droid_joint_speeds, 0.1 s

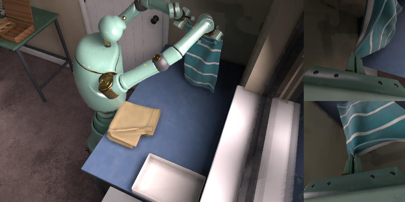R joints 128 7 -84 31 -107 94 -33, 698 -82 514, 55 36 -76, -55 84 0, 4. L joints 141 6 -99 68 130 -128 42, 584 88 511, 60 38 -71, -59 -39 -71, 3. Torso joints 296. Base. Camera 174 -1149 1338, 9 63 -77, 99 -14 0

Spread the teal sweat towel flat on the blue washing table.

[0.01, 0.03, 0.00, 0.07, 0.00, 0.00, 0.04, 1.00, 0.01, 0.00, 0.00, 0.02, 0.01, 0.00, 0.02, 1.00, 0.000, 0.019, 0.032, 0.10]
